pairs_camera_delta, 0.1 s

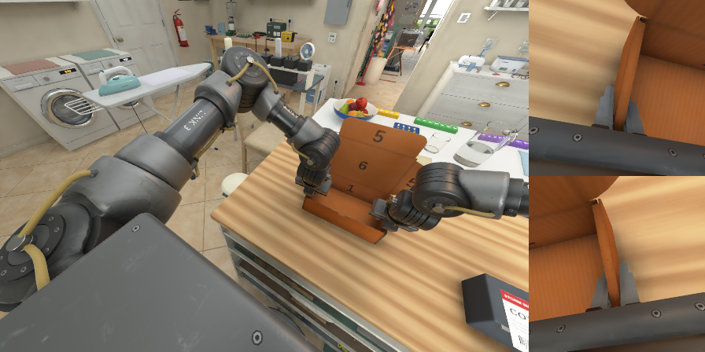R 391 140 587, 26 31 91, 85 38 -37, 9. L 186 52 675, 24 33 91, 85 38 -36, 10. Base. Head 33 46. Camera 548, 0 -70 -72

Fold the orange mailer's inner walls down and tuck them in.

R: position x=+2 y=+3 z=+4 rotation rx=+0.7 ry=+0.3 rz=-0.7 grip=-9 | L: position x=+0 y=+6 z=+12 rotation rx=+1.9 ry=+0.5 rz=-1.2 grip=-2 | base forward=+0 left=+0 turn_left=+0.0 | head pan=+0.9 tilt=+0.0
